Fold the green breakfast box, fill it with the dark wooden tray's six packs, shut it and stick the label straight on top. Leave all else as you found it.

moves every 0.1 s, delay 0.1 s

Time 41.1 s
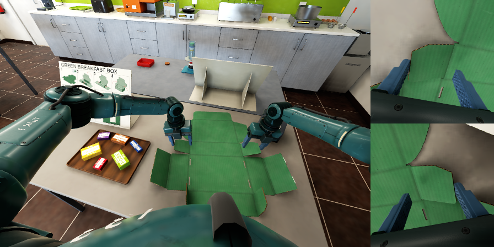C545 R575643349483599501598517494072e603563280 L500643356517599499598483495072e431560318 E512545

R482483501500500509492 L518483499499500491492
R478486502500500508500 L523484498499501491500
R473490502500500508480 L528488498499501491480
R469497502500499509500 L532497498499501491500
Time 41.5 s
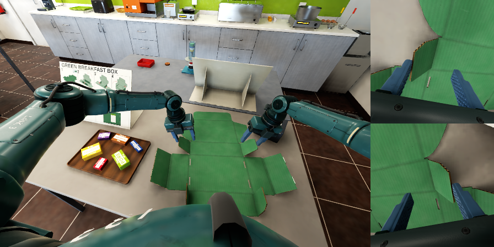C545 R569635351474597502596526494060e604562281 L506634356526596499596474495061e431559319 E512545

R469506502500499510484 L532507498499500490484
R473516502500500510500 L528518498499500490500
R478523502501500509497 L522525498499500491500
R482524502501500509500 L519525500500500491497e509518496
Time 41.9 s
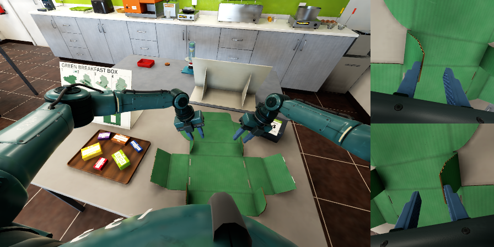C545 R557637350462592501592538495036e600567281 L518636354538592497592462495040e436565318 E512545

R484521501501500508500 L516519499501500491500
R488523500501500507500 L512522499500500492500
R490522500501500507500 L510522499500500493500
R495515500 L505515500500500496500
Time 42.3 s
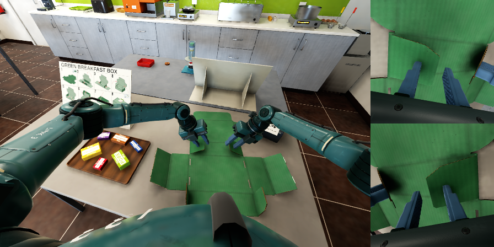C545 R550646351451587503587549495036e595575281 L525646354549587497587451495037e439573315 E512545

R499503500500500501504 L501502500500500499503
R503489500499500496500e507487502 L497490500500500505500
R509476500499500490511 L491478500500500510511
R515468500500500487500 L485469501501500513500
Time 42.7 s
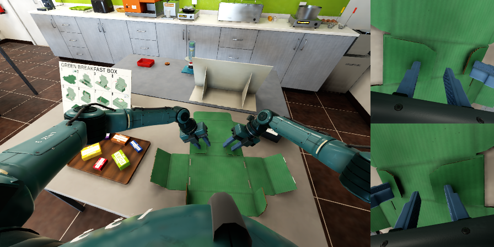C545 R550645350453588502588547495044e597570281 L524644354547588497588453496044e439568316 E512545

R517469498499500485512 L482469501501500515512
R517470499498500484500 L483469502500500516500e503468508
R512471496499498485494 L485471501500502515506e506469507
R496482479502487488500 L490481500502512510500
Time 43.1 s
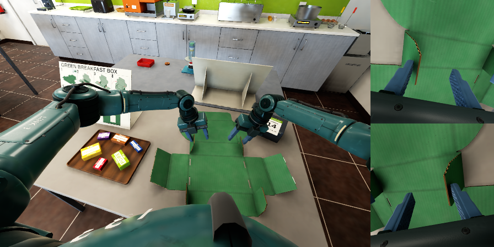C545 R558631350474597501597526495060e602559282 L517631355526596499596474495063e439555320 E512545

R479496460505476491482 L494493500503522506504
R472503452506472493500e515493490 L495499501503526504500
R471502451506471493491e510492494 L496499502503527503503
R471502451506470493500e504494498 L495499501503528502500
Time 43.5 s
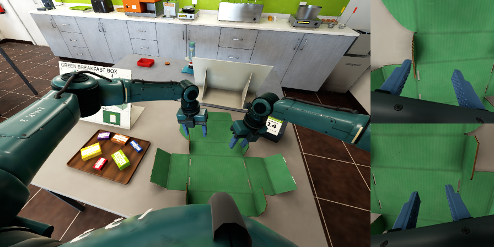C545 R550629333487599503595511530038e608555279 L514627355516599496591483463070e441554320 E512545

R470503452505470493491e500496501 L495499501503527502504
R470502452505470493500e495496505 L494498502503527503500
R470502452506471493491 L495499502503527503503
R471502452506471493500 L495499502503527503500
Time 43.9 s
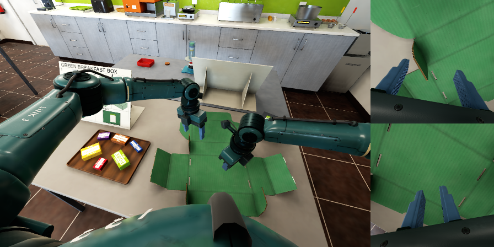C545 R537630312496599509572497569021e606553281 L512627355511599495569489429077e443553321 E512545

R470502451506470492492 L495499502503527503504
R471502452506471492500 L495499502503527503500
R470502453505471493492e463503520 L495500502503527503503
R465505458505473493500 L495502502503527503500
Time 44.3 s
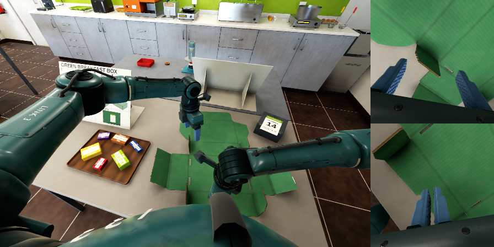C545 R524630291501598519534482592003e594555288 L510626356505600496535495406084e444553321 E512545

R460509467505477494500 L495504502503526502500e500497500
R454516485502486496500 L496512502503522502500
R454519501501494499500 L497518502502517502500
R471512505 L498514500501509501500
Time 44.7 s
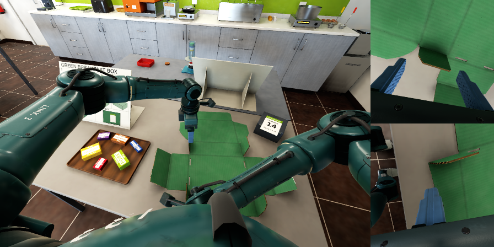C545 R506635281502597525506475597000e570562294 L508630357500600500499500400084e445554321 E512545

R490504502 L500505500500503500503
R499500501 L500500500500500500500
hold
hold
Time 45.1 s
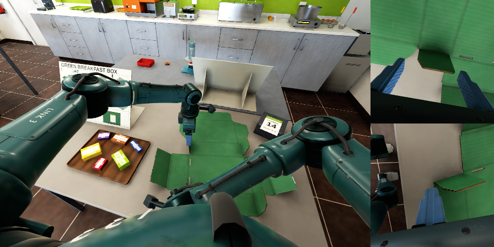C545 R501637282501597525505475597000e568563294 L507632357500600500494500400087e445555321 E512545

hold
hold
hold
hold
R502509501 L501512499
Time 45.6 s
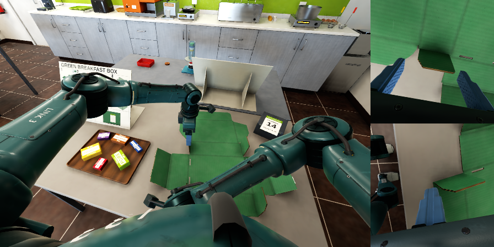C545 R501637282501597525505475597000e568563294 L507632357500600500494500400087e445555320 E512545

R503518502 L502523498
R503520503 L502528498
R503518504501499499500 L501525498
R502508508503499499500 L500513493
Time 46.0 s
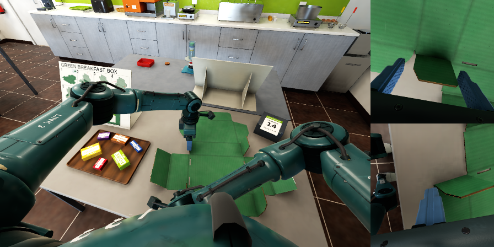C545 R502645283501597525505475597000e569567293 L508643356500600500495500400087e448561319 E512545

R501496514505500500500 L500500488e494495501
R501488516508500500500 L500492487
R502486517512500499500 L500489487499499500497
R502486520514500499500 L500490484
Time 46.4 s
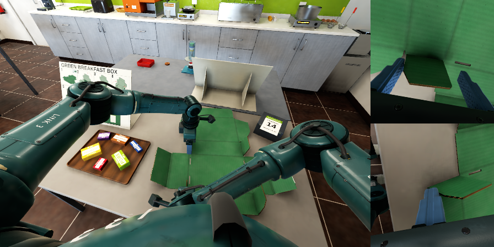C545 R503642288502593536504464593000e568564294 L508641353500600501495501400089e445558320 E512545

R502487523514501499500e494489504 L500490483
R502489526514501499500 L499492481498501500494
R502491527514500499500 L500494480497501500488
R502494526513500499500 L500496479495500501500
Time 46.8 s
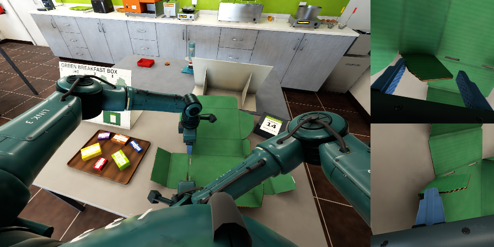C545 R503636297502585553504447585000e566560295 L508635348501600503495503400077e441555321 E512545

R502495525512500499500 L499498477493500501491
R503496525511501500500 L499498476490501501500
R503497525510501500500 L499500477488500501500
R502500517506500499500 L499503485491500501500
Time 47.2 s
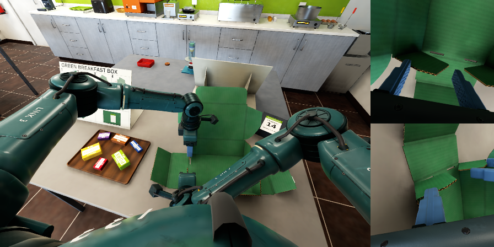C545 R504633306503575566504434575000e565559296 L508632340500600494495494400069e439554321 E512545

hold
hold
L499505497497500500500
L499505496
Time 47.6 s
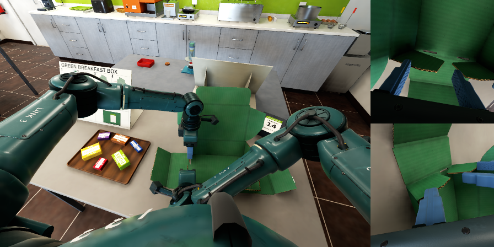C545 R504633307503574568503432574000e564559296 L508632338500600492495492400068e439554321 E512545

R501503505502500500500 L499506491495500500500
R501503508504500500500 L499507486494500501500
R501503508504500500500 L498508483493501501500e502503500
R501503508503501500500 L499509483494501501500
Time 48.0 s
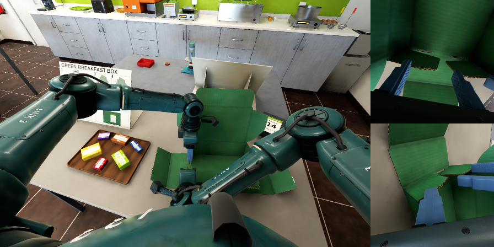C545 R504633309503570571503429570000e564559296 L508632334500599487495487401068e439554321 E512545

R501503506 L499511486500500500500
Re498497501 L499513489505500499500
R500503501500500499500 L498514491508501500500
L498514492508501500500
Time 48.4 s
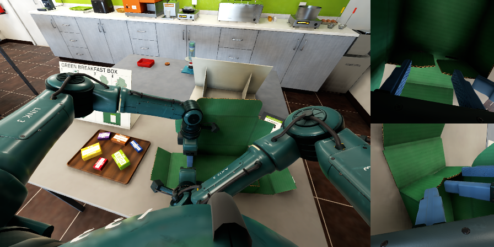C545 R504633311504569572504428569000e563558296 L508634330500600496495496400067e437554321 E512545

L499511496504500500500
R500502499 L498511494500500500494
R500498496 L498512494500500500500
R500494494 L498514494501500501488
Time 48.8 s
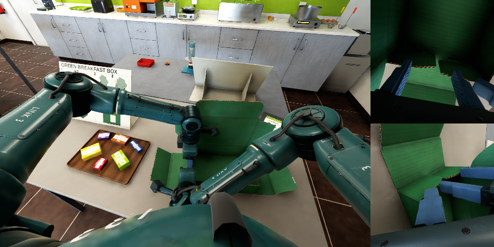C545 R504633310504569572503428569000e563558296 L508635330501600502495502400061e436553320 E512545

R500490494 L498513496501500501500
R500490494 L498514495500500500500
L498514496500500500500
hold
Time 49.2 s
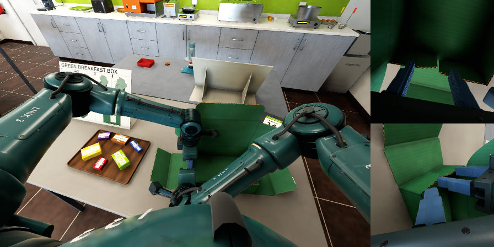C545 R504629308504569572503428569000e563557297 L508635330501600505495505400056e437553320 E512545

hold
hold
L498514497501500500493
L498514496503500500500
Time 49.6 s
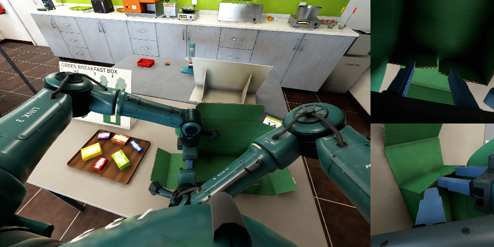C545 R504629308504569572503428569000e563557296 L508635330501600506495506400055e436553320 E512545

hold
R500500501 L498514500
L498514500501500500500
hold
hold
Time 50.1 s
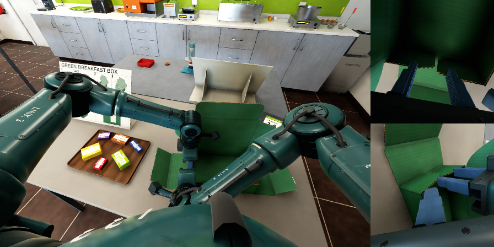C545 R504629308504569572503428569000e563557297 L508635329501600507495507400048e436553321 E512545

R524500501494506508500
R548499501489512515500
R558499502487515518500e579485482
R556498502487515518500
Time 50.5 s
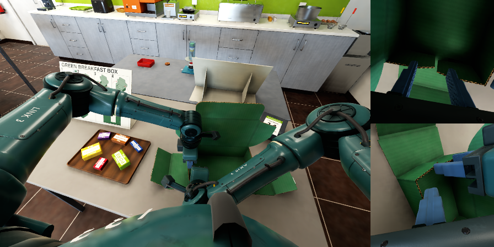C545 R517628308501577564521437575000e586554292 L507635329501600507495507400048e436553320 E512545

R555498501486516519500
R554498500486516520500
R555499501485517520500e564483443
R555499503485518520500e553480441
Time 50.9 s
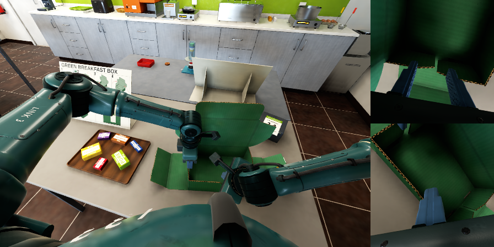C545 R541627308491588547554465576000e617547271 L507635329501600507495507400048e436553320 E512545

R554500504485518521500
R554501505484519522500e532491444
R553503507484519522500e523504449
R551504509485519522500e515515457
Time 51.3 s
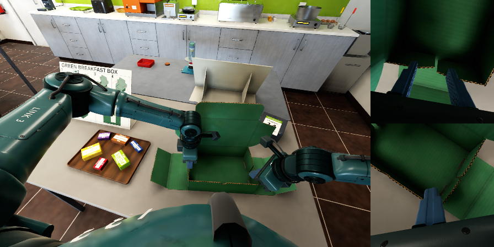C545 R564628309473591530579503561000e632544247 L508635329501600507495507400048e436554321 E512545

R550507510485518521500e509516469
R551508512484518521500
R550508515484518522500
R549508517485518522500
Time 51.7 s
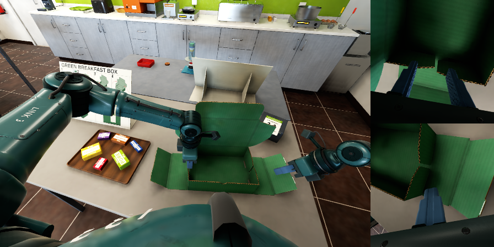C545 R587630313451585520585542532000e634550239 L508635329501600507495507400048e436553321 E512545

R545508518487516519500
R542508519488515517500
R532519516490512514500
R518538510494507508500e480538522
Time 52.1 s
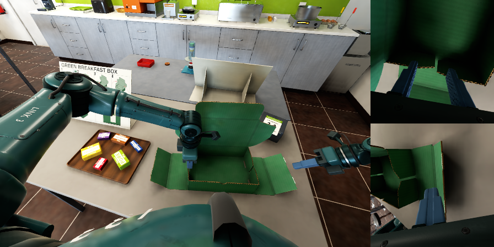C545 R605634321432572518573568502000e629560248 L508635329501600507495507400048e436553320 E512545

R495545506497504503500e482539513
R471537503e489525503
R464523504e496511499
R473511503
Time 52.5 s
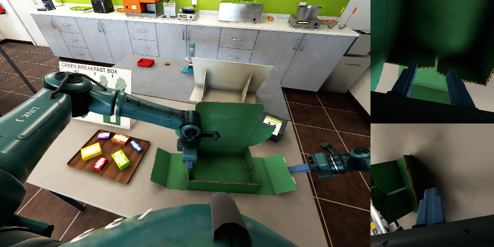C545 R599649323429568518569572496000e624571252 L508635329501600507495507400048e436554320 E512545

R481502502500500501510
R483495502500500505507
R483491503500499510522
R484490503500499515500e491516502
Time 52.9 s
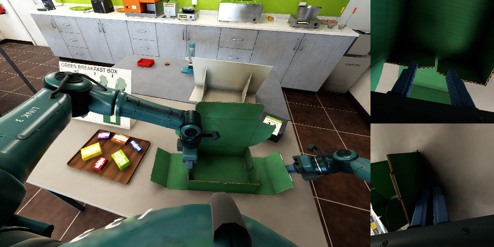C545 R591649324426565518566575496004e623572251 L507635329501600507495507400048e436553321 E512545

R484489503500499517530e488520502
R482487503500498516500e488518502
R478487503500498513515e492513500
R477488503500499508500e497509497
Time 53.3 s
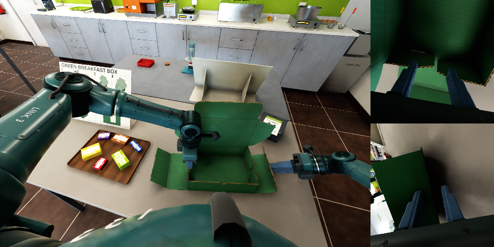C545 R585643324413547517547588497039e619580252 L508635329501600507495507400048e436554321 E512545

R477490504499499502500e501503495
R478492504499499497500
R479494504499499493500
R480495504498499488500
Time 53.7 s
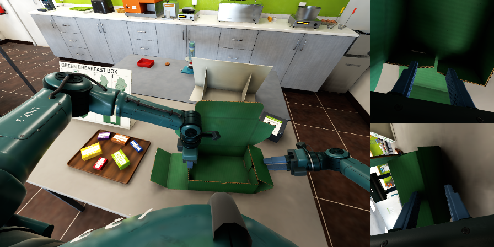C545 R576637325412545515546589498041e621578250 L508635329501600508495508400048e436553321 E512545

R481497504498500485504
R481498504499501483500
R481500504500501482506
R482500504500501481500
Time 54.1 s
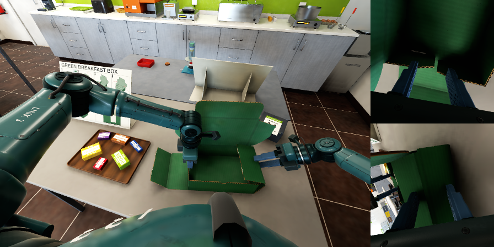C545 R568635326425564514564576496048e624572250 L508635329502600508495508400048e436553321 E512545

R487500503500502485500
R493501502500501493500
hold
hold
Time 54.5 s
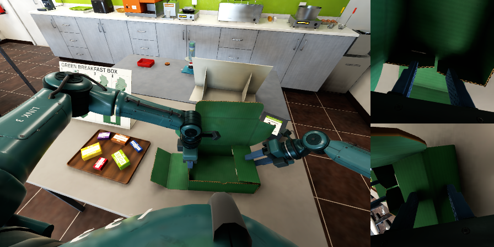C545 R564635326437576516576564496048e625568252 L508635329502600508495508400048e436553321 E512545

R498505501500500493504
R497507502500501487507
R496508502501501485500e498489512
R497509502501501484500e497489513
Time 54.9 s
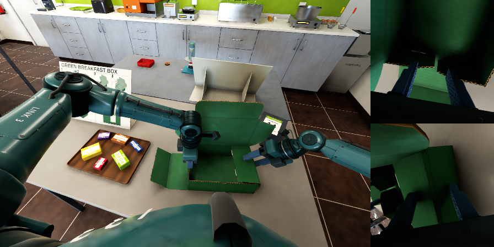C545 R563637326447583517584555495055e625565255 L508635329502600508495508400048e436553321 E512545

R498511502501501484500e495493513
R499512502500501485497e493496514
R501514502500501484500
R502515502500501484493 L497515500501500501500
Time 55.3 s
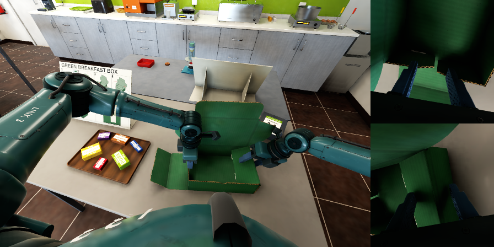C545 R562640327467593519594534495053e622563261 L508635329502600507495508400048e436553321 E512545

R502516502500500484500
R503516502500500484484
R506516502500500484500
R508515502500500485483
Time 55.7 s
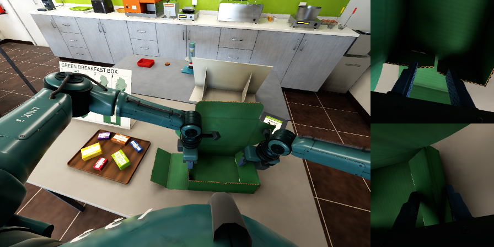C545 R563646327490597521599511495035e617564267 L508635329501600507495508400048e437553321 E512545

R507510501500500490500
R506508501499500496490
R507507501499500499490
R506506501499500500490
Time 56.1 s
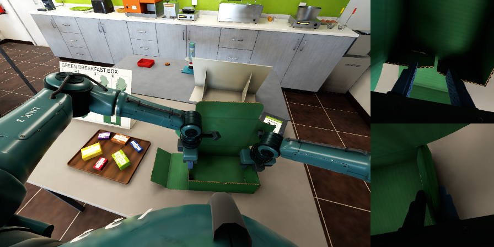C545 R565648328501598521600500494019e615565269 L508635329501600507495508400048e437553321 E512545

R505505501499500500491
R504504501499500500492
R503504501500500500493
R503504501500500499494
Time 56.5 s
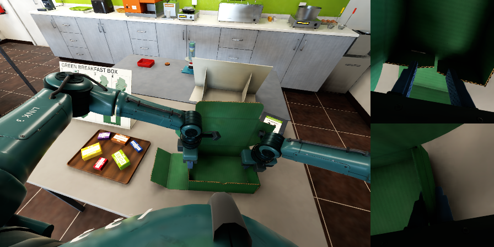C545 R566649327501598521600501494011e616565268 L508635329501600507495507400048e437553321 E512545

R502503501499500499495
R502503501499500500495
R502503501499500500495
hold
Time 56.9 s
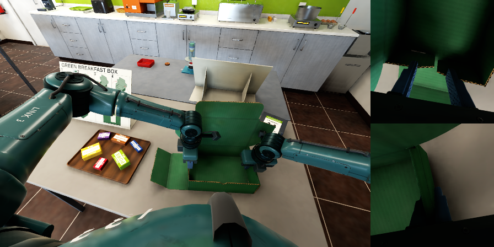C545 R566649327501598521600500494009e616565268 L508635329501600507495507400048e437553321 E512545

hold
R502504502505500499507
R502505503511500499500
R502506503514500499500
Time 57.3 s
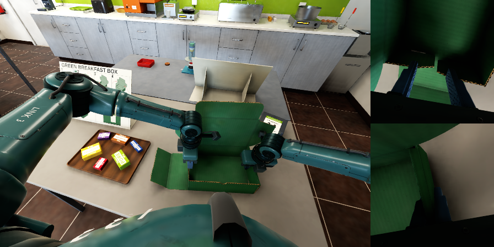C545 R566649328502597526600500494009e617566267 L508635329501600507495507400048e437553321 E512545

R502506503513499499507e505506490
R502507504513499499500e504507490
R502507504512500499500e503509490
R502511503508500499500
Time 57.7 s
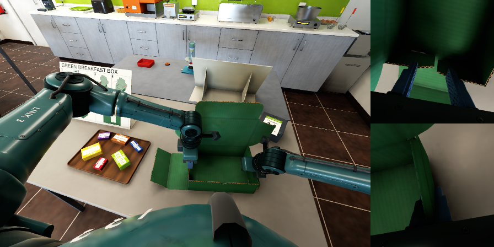C545 R566650329502589545600500494009e619568263 L508635329501600507495507400048e437554321 E512545

R502517501
R502522500
R502527500
hold
